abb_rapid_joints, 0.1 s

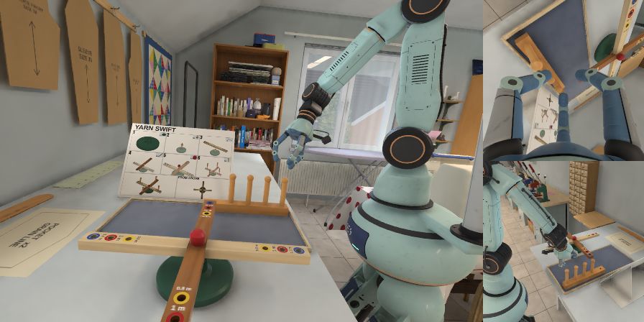R joints 27 -6 141 52 43 -109, 323 -26 1055, 34 37 -86, 65 56 51, 44, tips 0 -30 146, 26 15 147, -27 15 147. Torso joints 295. Base. Camera 422 728 1212, 6 -97 -22, -99 -8 8
MoveAbsJ [26.7,-6.2,141.3,52.0,42.5,-108.6], vmax, fine, tool0;
g_MoveTo 44.2;
Set_thumb [0.0,-29.9,146.2];
Set_index [25.9,15.0,146.9];
Set_middle [-26.5,15.1,146.9];
Set_torso [294.6];
Set_base [0.0,0.0,0.0];

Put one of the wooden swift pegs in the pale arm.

MoveAbsJ [36.0,-3.1,141.4,52.2,47.7,-124.7], vmax, fine, tool0;
g_MoveTo 44.3;
Set_thumb [0.0,-30.0,146.3];
Set_index [25.8,15.0,147.0];
Set_middle [-26.6,15.1,146.9];
Set_base [-0.1,0.0,0.0];
